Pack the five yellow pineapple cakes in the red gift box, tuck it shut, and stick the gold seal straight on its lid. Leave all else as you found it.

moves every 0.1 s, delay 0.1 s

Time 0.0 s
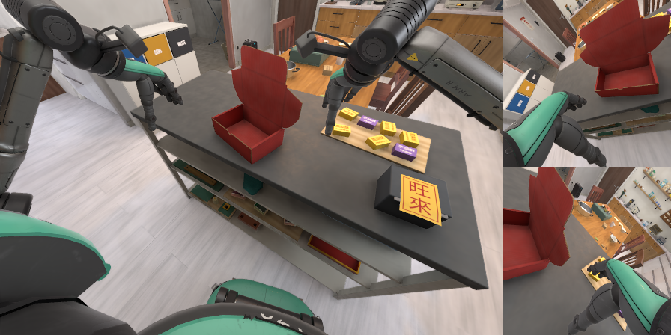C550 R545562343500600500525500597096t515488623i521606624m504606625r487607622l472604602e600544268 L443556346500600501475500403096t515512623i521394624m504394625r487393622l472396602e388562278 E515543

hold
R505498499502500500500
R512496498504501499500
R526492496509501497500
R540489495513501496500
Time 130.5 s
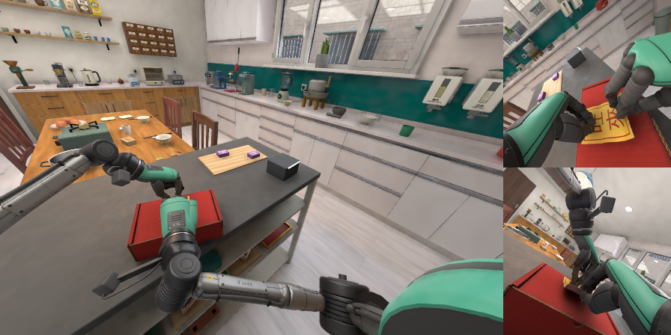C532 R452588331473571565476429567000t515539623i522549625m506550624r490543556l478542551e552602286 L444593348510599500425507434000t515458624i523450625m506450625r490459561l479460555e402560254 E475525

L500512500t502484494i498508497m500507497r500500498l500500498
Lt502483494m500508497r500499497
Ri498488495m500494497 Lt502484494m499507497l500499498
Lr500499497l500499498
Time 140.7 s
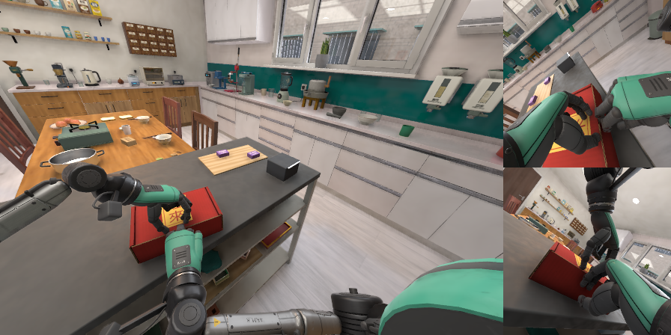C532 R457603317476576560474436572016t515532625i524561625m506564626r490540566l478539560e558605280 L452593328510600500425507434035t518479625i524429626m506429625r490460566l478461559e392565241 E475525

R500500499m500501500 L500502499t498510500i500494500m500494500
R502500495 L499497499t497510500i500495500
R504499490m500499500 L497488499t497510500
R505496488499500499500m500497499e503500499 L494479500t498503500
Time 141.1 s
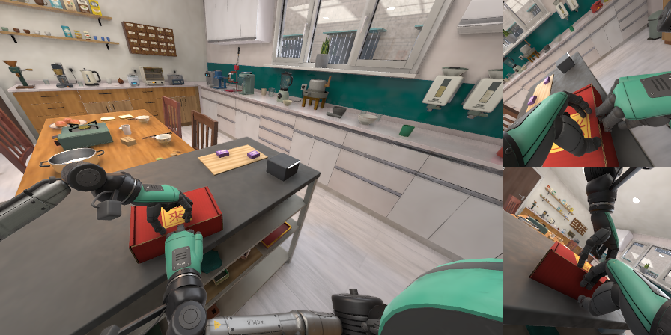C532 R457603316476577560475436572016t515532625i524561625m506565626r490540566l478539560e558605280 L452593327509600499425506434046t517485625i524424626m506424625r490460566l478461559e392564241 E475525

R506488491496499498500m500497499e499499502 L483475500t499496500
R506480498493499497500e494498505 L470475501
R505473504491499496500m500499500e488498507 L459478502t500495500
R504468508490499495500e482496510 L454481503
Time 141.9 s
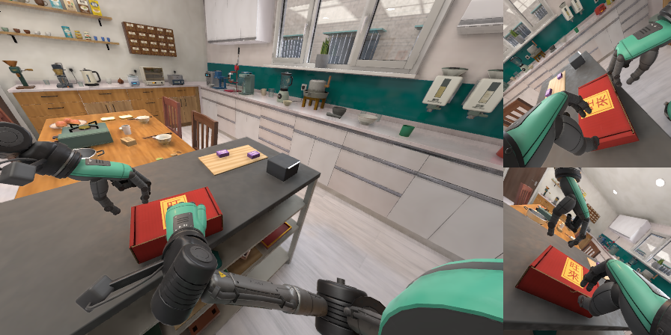C532 R462585317483589542467455583015t515532625i524561625m506562625r490540566l478539560e550603284 L425578329510599500425507434045t515483625i524423626m506423625r490460566l478461559e388557238 E475525

R501492504498500499500 L488499500e498495499
R501497502499500500500
hold
hold
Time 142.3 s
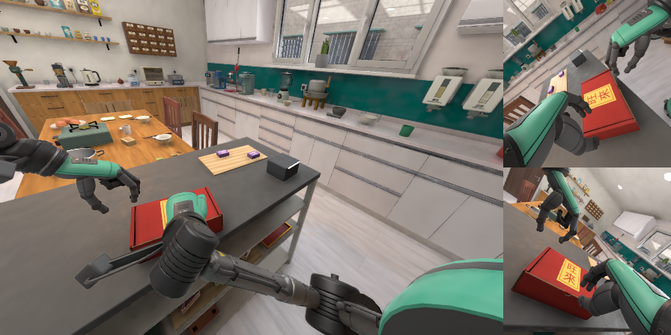C532 R462582319484591539466458584015t515532625i524561625m506562625r490540566l478539560e546602286 L420577329510599499425507434045t515483625i524423626m506423625r490460566l478461559e387556237 E475525

hold
hold
R500499499
hold
R500499499
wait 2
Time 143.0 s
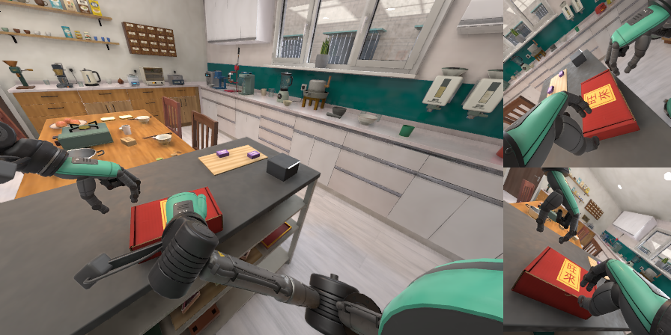C532 R462582319484591539466458584015t515532625i524561625m506562625r490540566l478539560e545602286 L420578329510600499425507434045t515483625i524423626m506423625r490460566l478461559e387556237 E475525

hold
hold
hold
hold
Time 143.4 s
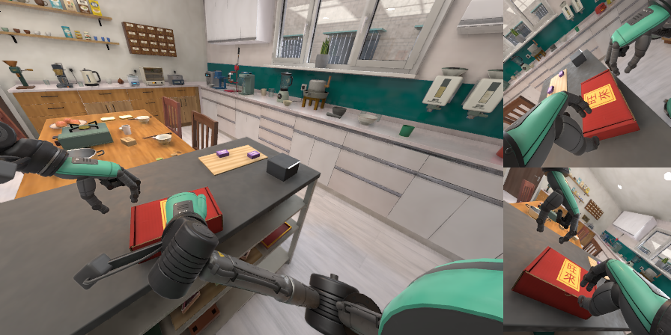C532 R462582318484591539466458584015t515532625i524561625m506562625r490540566l478539560e545602286 L420578329510600499425507434045t515483625i524423626m506423625r490460566l478461559e387556237 E475525

hold
hold
hold
hold
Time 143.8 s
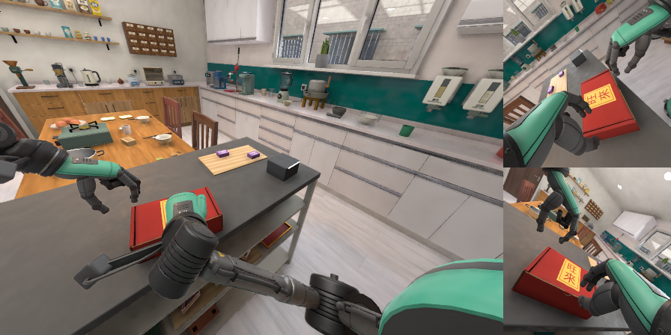C532 R462582318484591539466458584015t515532625i524561625m506562625r490540566l478539560e545602286 L420578329510600499425507434045t515483625i524423626m506423625r490460566l478461559e387556237 E475525

done
